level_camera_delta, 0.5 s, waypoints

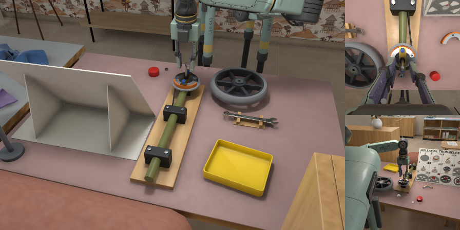R 31 522 849, 0 100 0, -97 0 26, 32. Base. Camera 1459, -2 66 75, 100 3 0

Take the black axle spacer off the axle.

R500540500500500500468 B500500500
